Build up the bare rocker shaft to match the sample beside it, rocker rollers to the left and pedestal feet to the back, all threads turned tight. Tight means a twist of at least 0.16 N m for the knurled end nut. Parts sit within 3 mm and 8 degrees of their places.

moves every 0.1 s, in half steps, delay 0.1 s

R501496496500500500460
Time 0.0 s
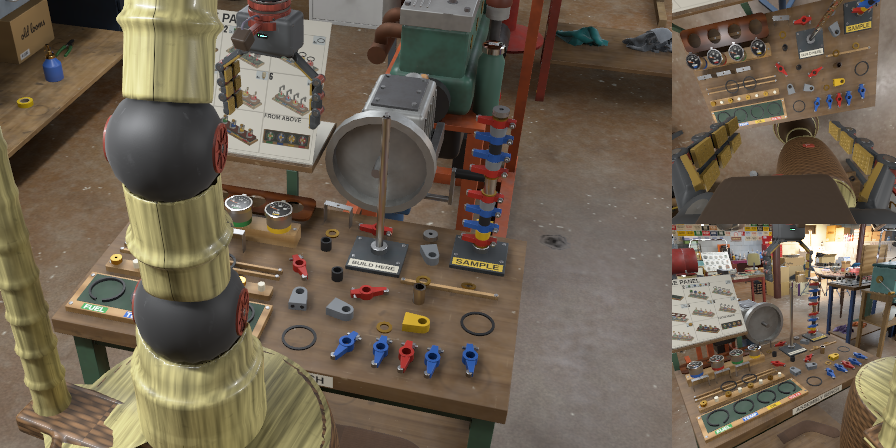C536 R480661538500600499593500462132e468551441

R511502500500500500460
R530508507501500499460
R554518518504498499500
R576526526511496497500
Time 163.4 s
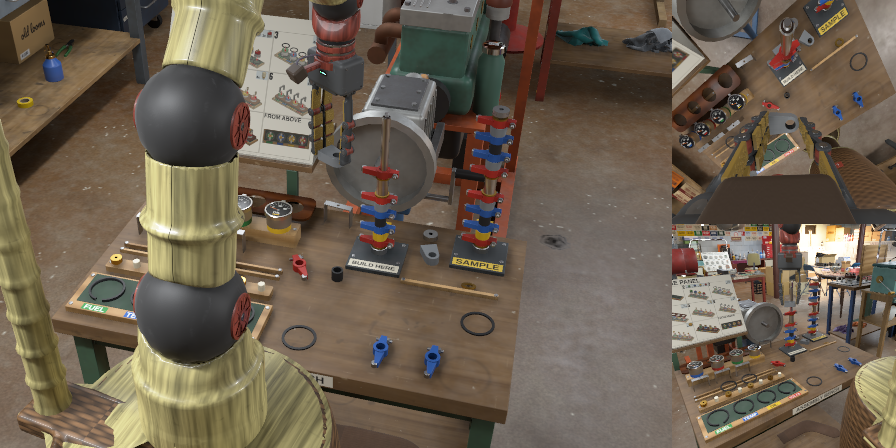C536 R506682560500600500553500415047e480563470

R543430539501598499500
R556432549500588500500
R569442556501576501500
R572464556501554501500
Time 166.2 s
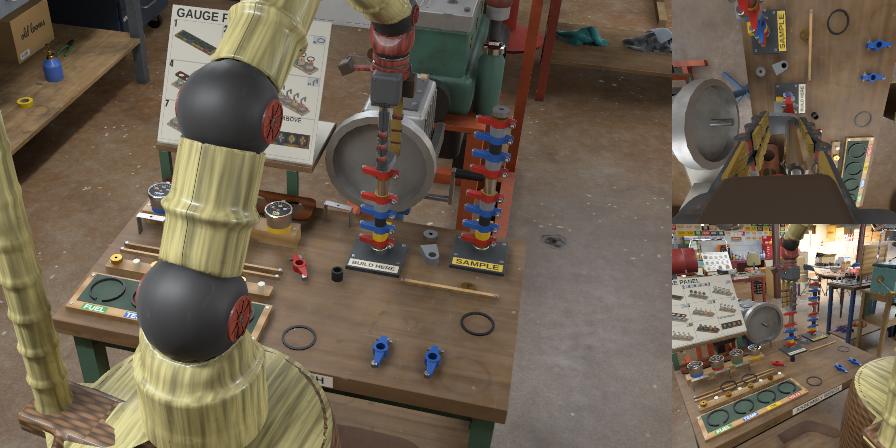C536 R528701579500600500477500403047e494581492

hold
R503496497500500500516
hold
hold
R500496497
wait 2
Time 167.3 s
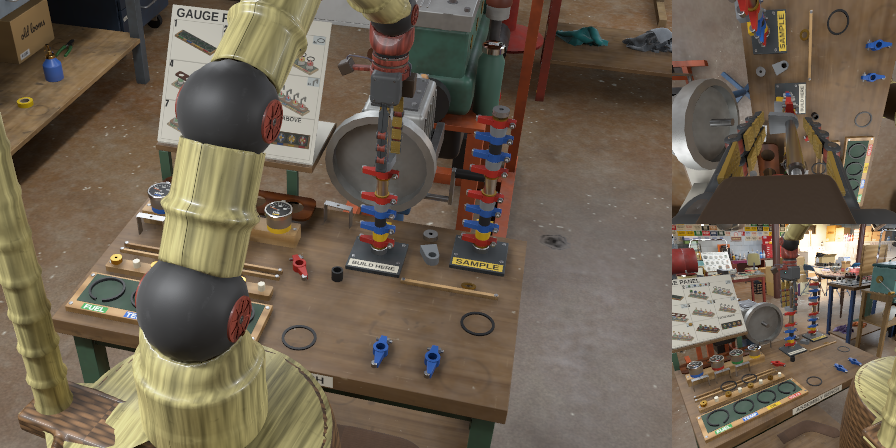C536 R528701579500600500477500403063e494581492

R523466489
R531462478
R536470459500498500500
R540494430500492500500
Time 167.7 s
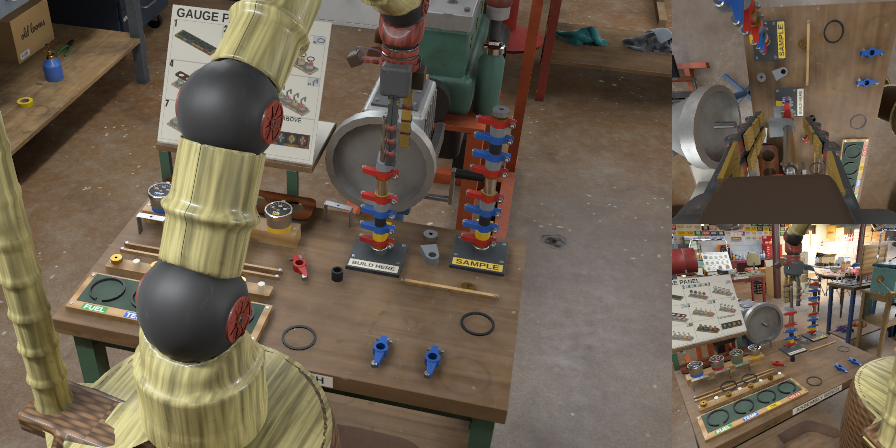C536 R534695575500600500477500403063e495578488

R541518401500480500500
R538538384500458500500
R534546383500438500500
R529552387499424499500
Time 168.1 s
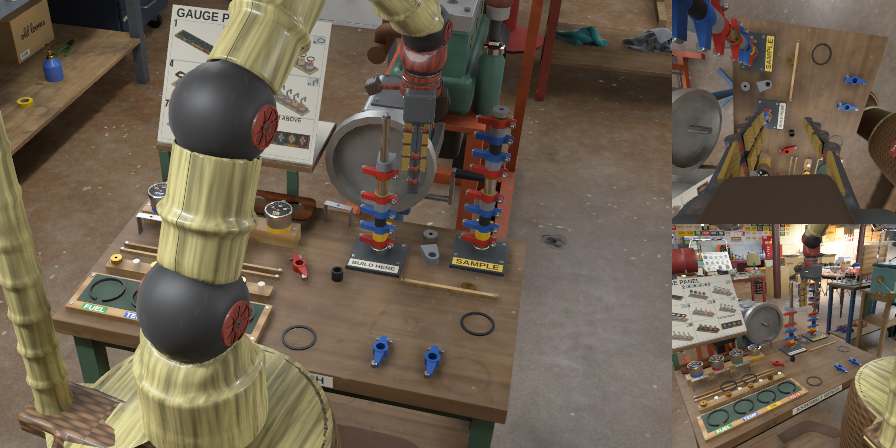C536 R542701554500600501504501400063e498573477

R525556391499416499500
R521558396499410499500
R518562398499410499500
R518568401499410499500
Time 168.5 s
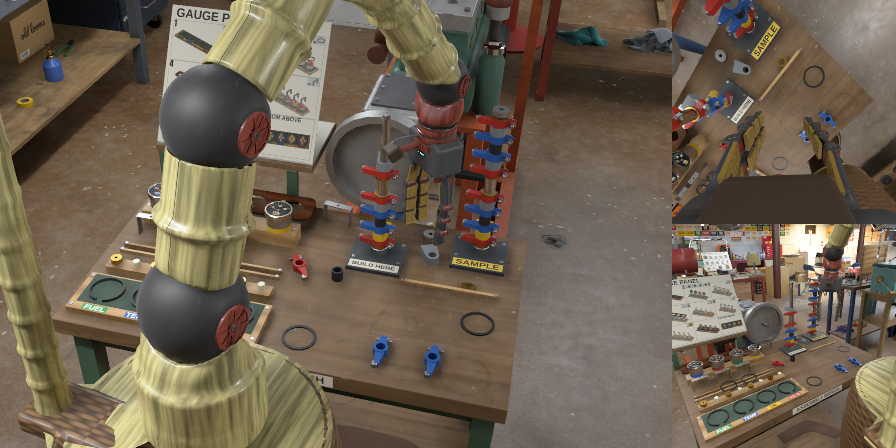C536 R546714532500600501561501421063e501572470

R517574405499412499500
R511578405499422499500
R505576408499434499500
R501568418499456499500
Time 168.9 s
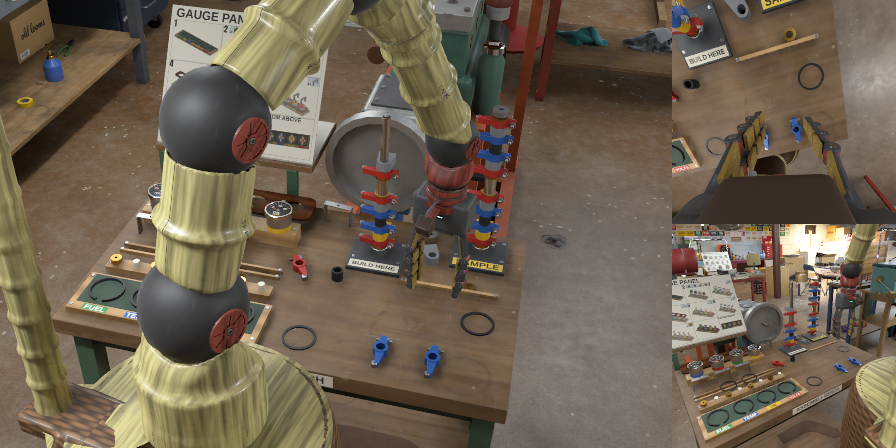C536 R549730513499600501594501466063e508576467

R498556432499474499500
R498540449499488499500
R498526466
R497512483
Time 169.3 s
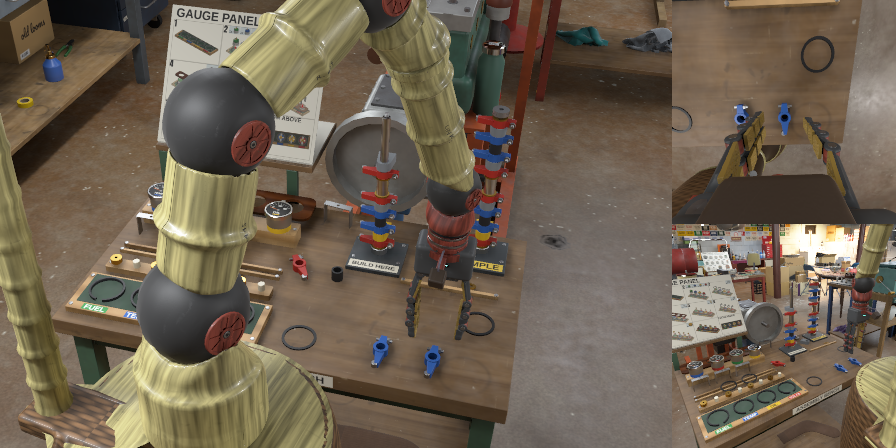C536 R549740502499600500598501478063e512579465

hold
R499496499
hold
hold
hold
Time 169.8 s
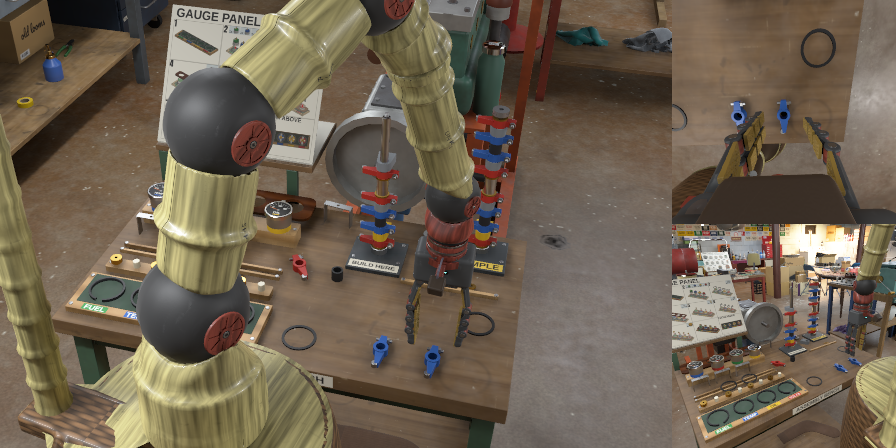C536 R549741501500600500597500478063e512580465

hold
R497496500
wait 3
R497508497500500500480
R497520497
R497534497
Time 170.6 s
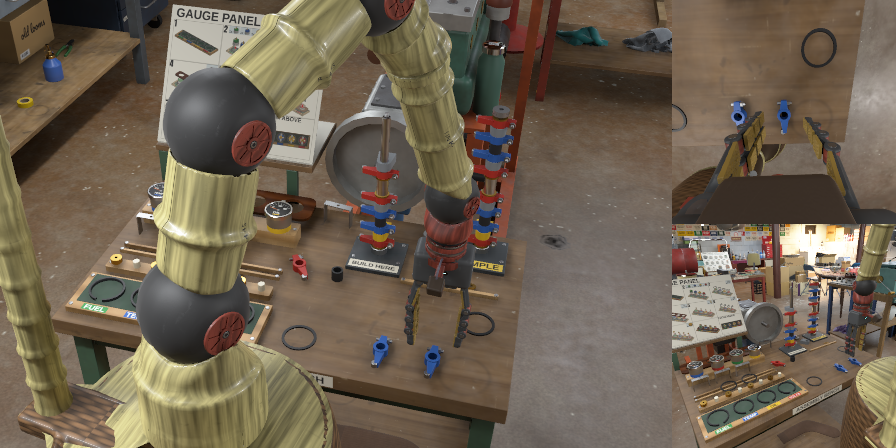C536 R548743501499600500597501478063e513581466

R499538499
R497536497
R499524499501502499500
R499512499
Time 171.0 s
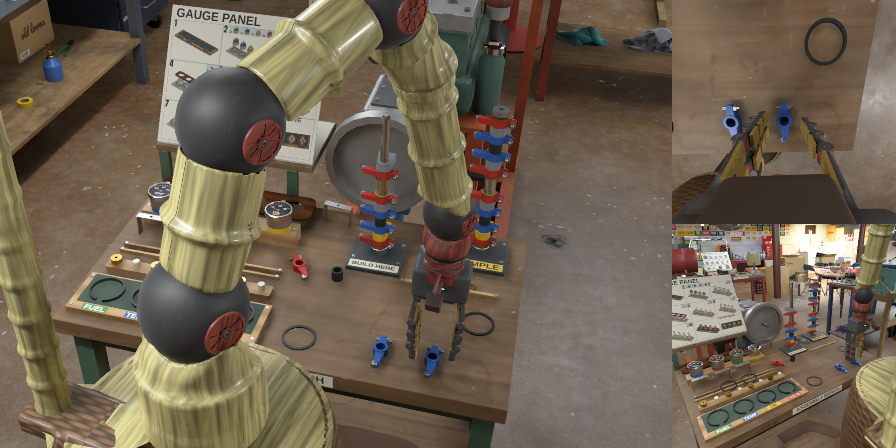C536 R548751501499600500597501477043e517586470

R499504499
hold
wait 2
R499498499500500500473
R499500499
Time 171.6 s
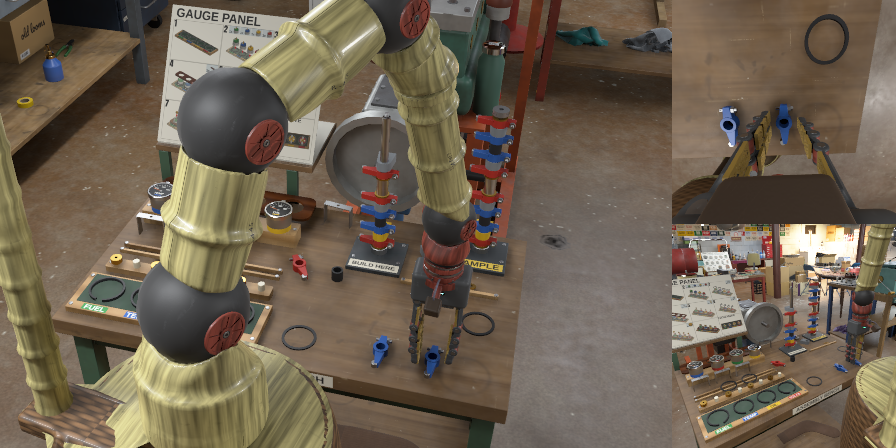C536 R548752501500600500597500477043e517587470

hold
R497500500
hold
R497498497
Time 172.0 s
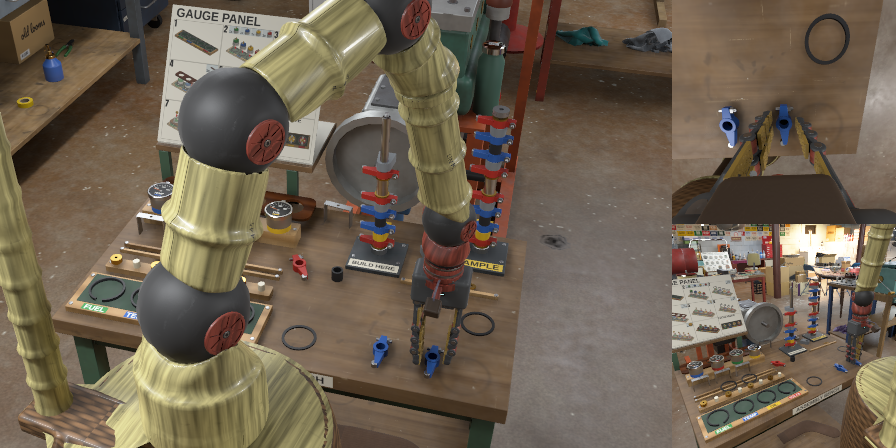C536 R548752501500600500597500477029e517587470

hold
hold
hold
hold
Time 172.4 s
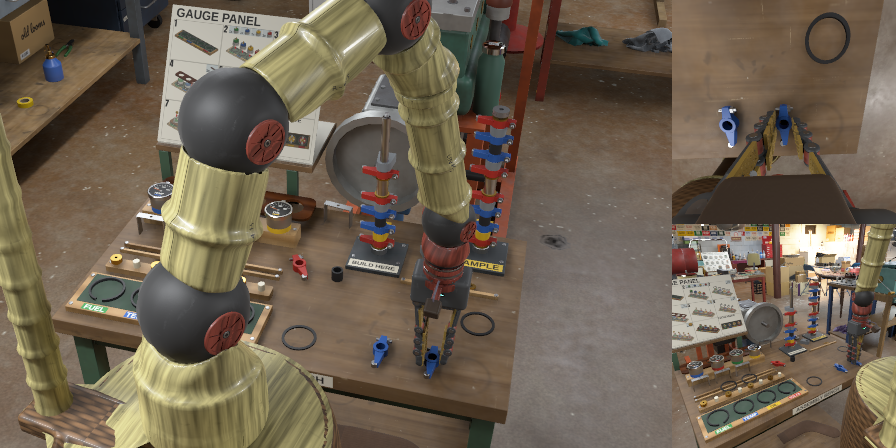C536 R548752501500600500597500477025e517587470

R497478503
R496458507
R491434525500504500500
R483420542500510500500
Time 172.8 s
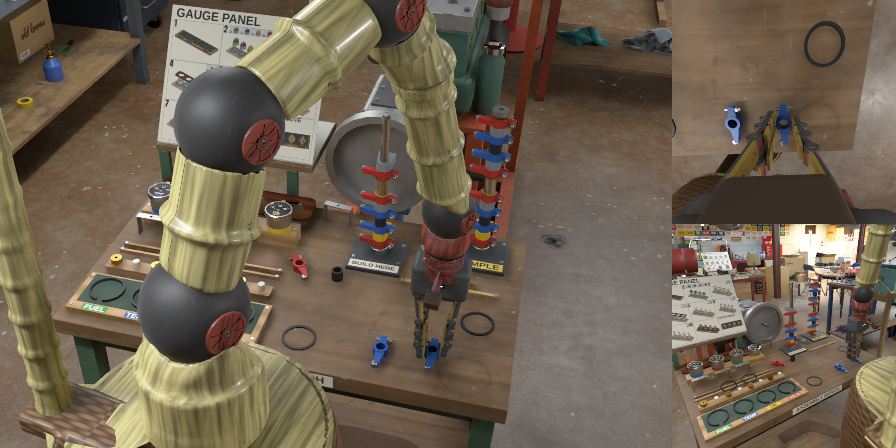C536 R548745503500600500597500476025e514583468

R480404565500522500500
R475400575500536500500
R474398582500550500500
R474400582501562501500
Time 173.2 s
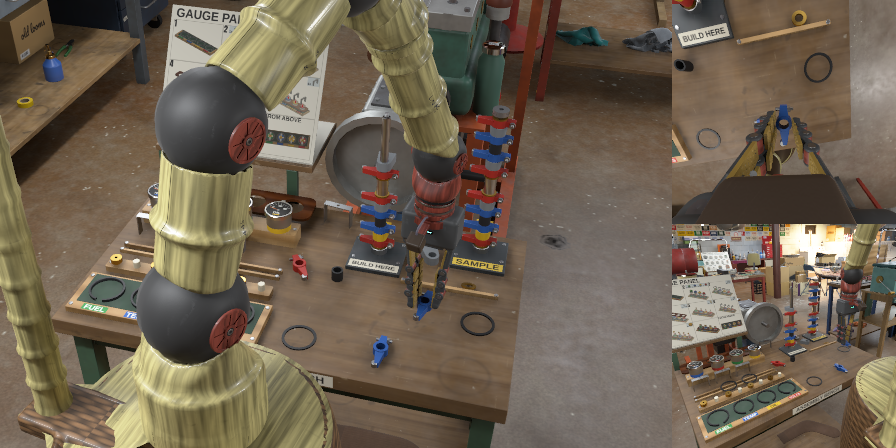C536 R543726517501600500589499454025e503573467

R474400582501570501500
R475400580501572501500
R474400579501572501500
R472400578501574501500
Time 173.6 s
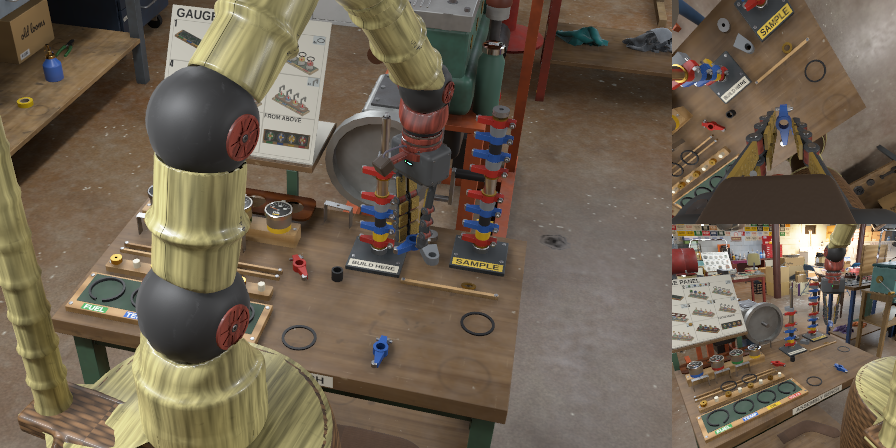C536 R538706534501600500555499417025e495568467

R472400578501574501500
R472398578501572501500
R472398575501568501500
R472398572501562501500
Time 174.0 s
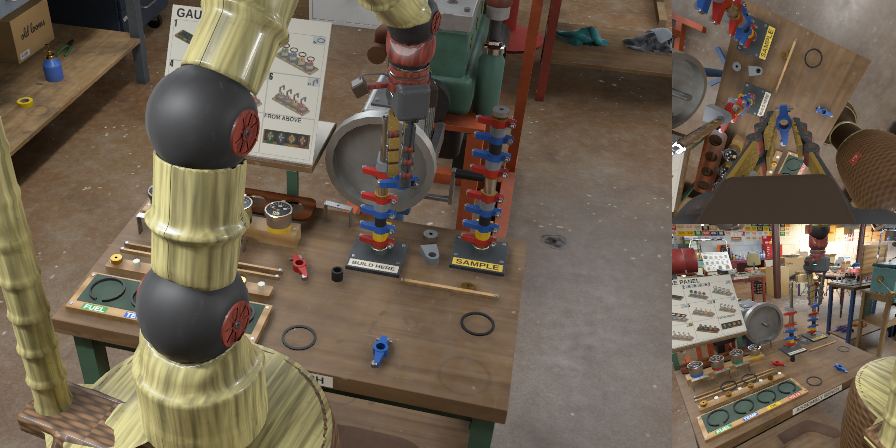C536 R532685551500600500507500400025e490565468

R475408578501550501500
R479422582501538501500
R485448582501524501500
R491468573501512501500
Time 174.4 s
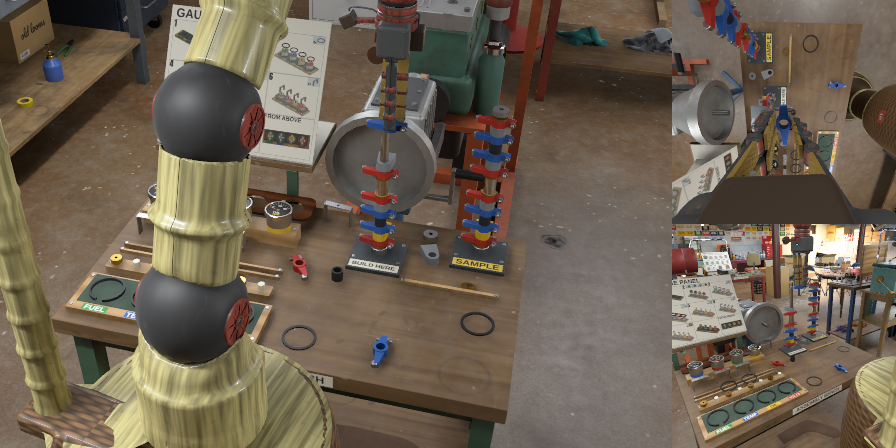C536 R528669568500600500478500402025e489566475

R495486555500506500500
R498492535
R500494517503500500500
hold
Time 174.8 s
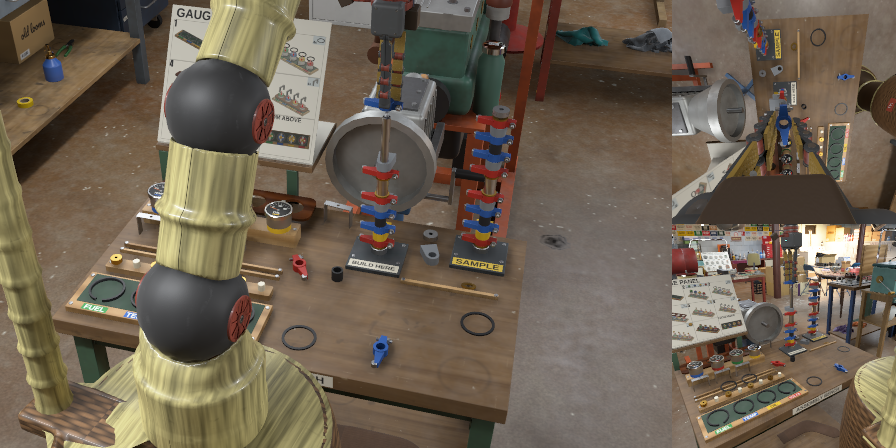C536 R527668577500600499476499403025e490570482

hold
R501498496
hold
hold
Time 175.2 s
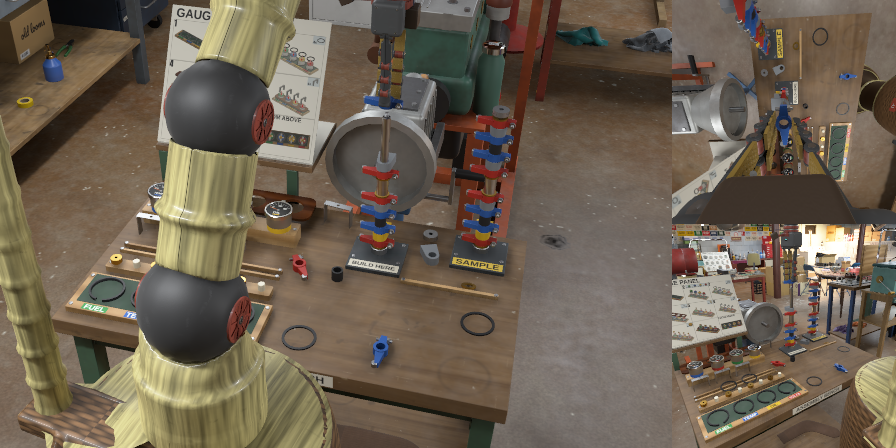C536 R527668577500600500476500403025e490570482

R503498497
R503498494
R503498494
hold
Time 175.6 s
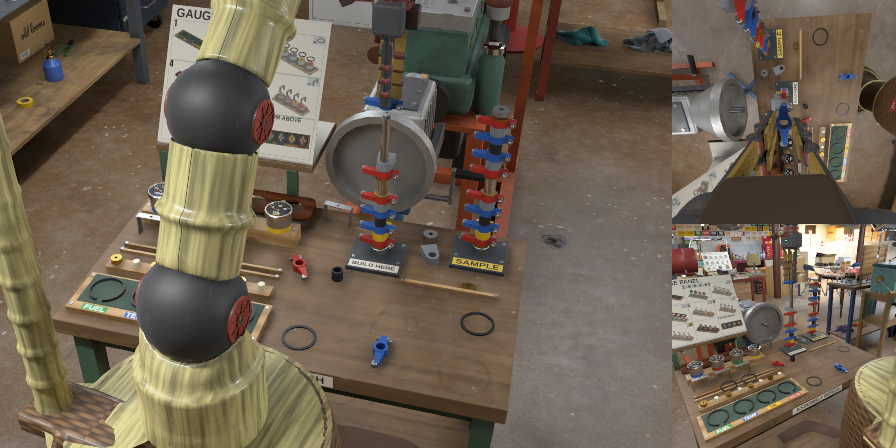C536 R527668577500600500476500403025e490570481

hold
R501504499
R503510497
R503514497
R503514497
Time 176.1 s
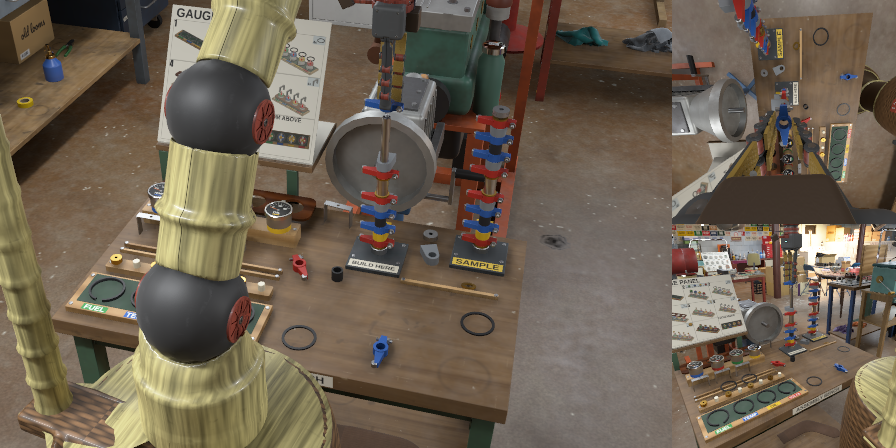C536 R528670577500600500476500403025e490571482

R500514497
R500518497
R500528497
R501542496
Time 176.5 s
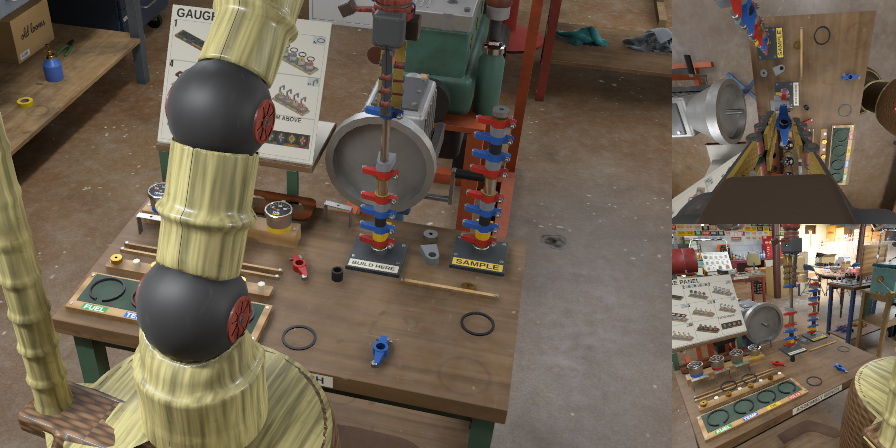C536 R528674577500600500476500403025e491572483

R501560499
R501570499
R500568497
R501558496
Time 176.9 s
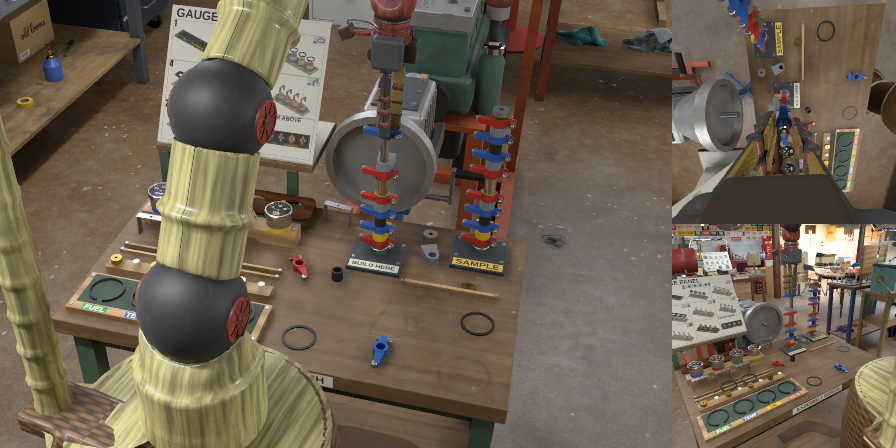C536 R528687577500600500476500403025e492576487

R501542496
R501528496
R500512497
hold
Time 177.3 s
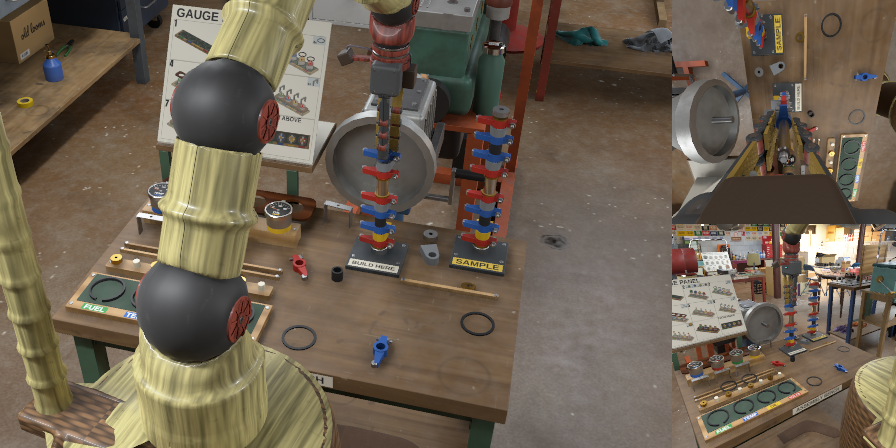C536 R528696577500600500476500403025e493578489

hold
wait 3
R503494497
hold
hold
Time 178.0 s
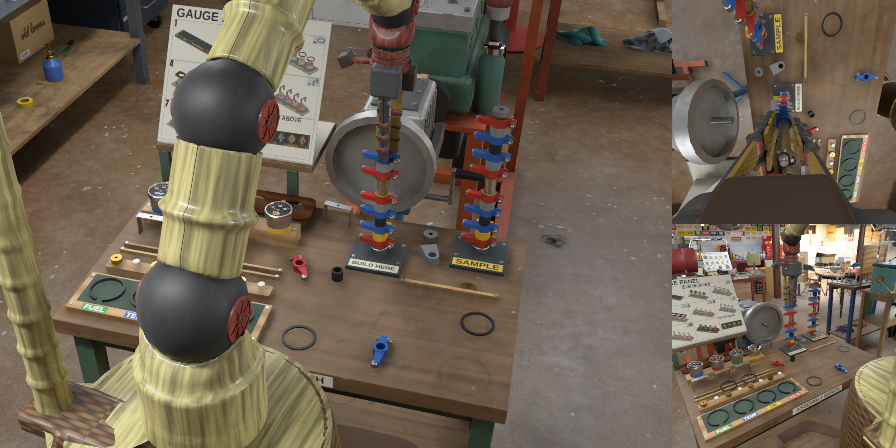C536 R528696577500600500476500403025e493578489

hold
R500496497500500500516
hold
hold
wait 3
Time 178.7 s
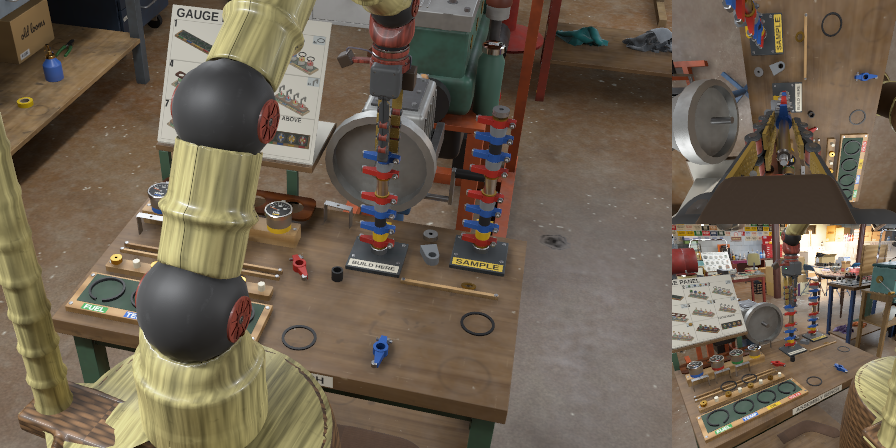C536 R528696577500600500476500403034e493578489

hold
hold
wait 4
R490482498
R477466500
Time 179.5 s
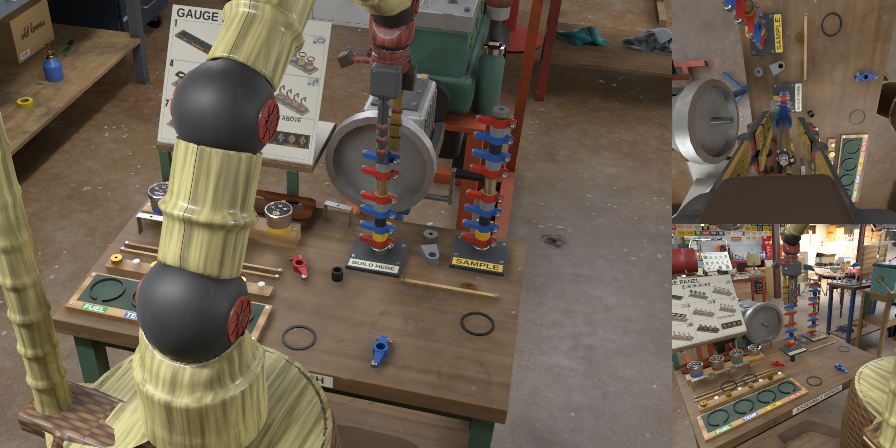C536 R527695577500600500476500403041e492578489

R466454497
R456460487500498500500
R444480465500492500500
R436506443500480500500
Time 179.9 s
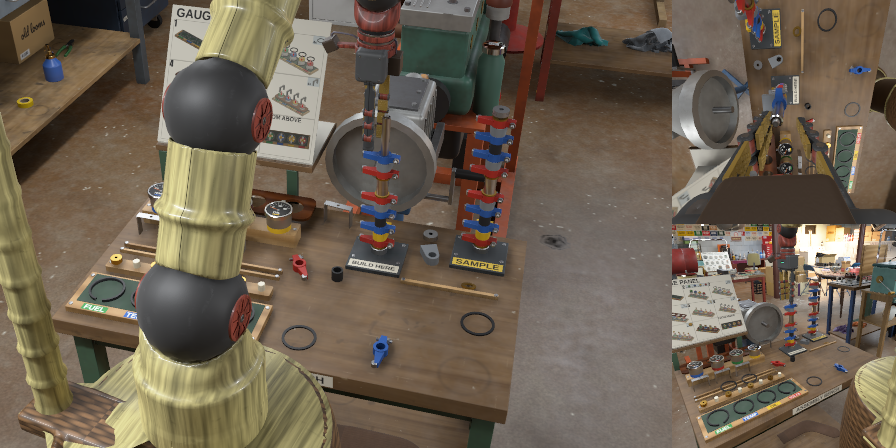C536 R518688575500600500478500402041e487573484

R437534430500458500500
R441554429500438500500
R454576442499422501500
R468590459499416501500
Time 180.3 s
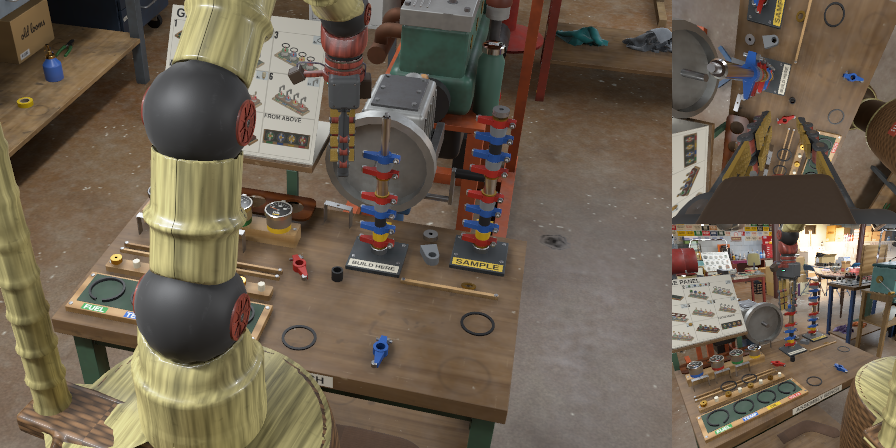C536 R505699561501600501518500402041e482569478

R483602472499412501500
R493606476500412500500
R503606480500418500500
R511602486500428500500
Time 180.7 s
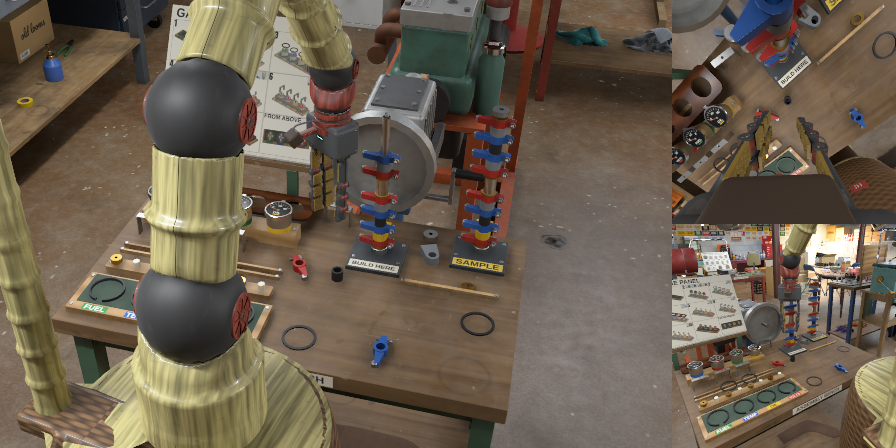C536 R503721557500600500572500430041e484577485

R516590493500448500500
R516574499503470500500
R511554500503486500500
R508536500
